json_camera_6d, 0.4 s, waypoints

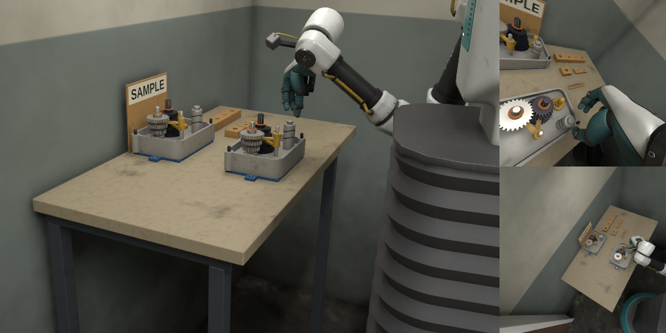R 103 -138 1278, -4 93 37, -24 -37 90, 37, tips 15 21 124, 23 72 125, 7 72 125, -10 40 66, -21 39 60. Base. Camera 1261, 4 -93 -36
{"arm": {"position": [0.103, -0.138, 1.278], "rotation": [-0.971, 0.048, -0.234, -0.235, -0.370, 0.899], "gripper": 0.037, "thumb": [0.015, 0.021, 0.124], "index": [0.023, 0.072, 0.125], "middle": [0.007, 0.072, 0.125], "ring": [-0.010, 0.040, 0.066], "little": [-0.021, 0.039, 0.060]}, "base": [0.000, 0.000, 0.000]}

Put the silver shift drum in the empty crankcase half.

{"arm": {"position": [0.128, -0.159, 1.285], "rotation": [-0.928, 0.103, -0.358, -0.371, -0.351, 0.860], "gripper": 0.036, "thumb": [0.015, 0.021, 0.124], "index": [0.023, 0.072, 0.125], "middle": [0.007, 0.072, 0.125], "ring": [-0.010, 0.040, 0.066], "little": [-0.021, 0.039, 0.059]}, "base": [0.000, 0.000, 0.000]}
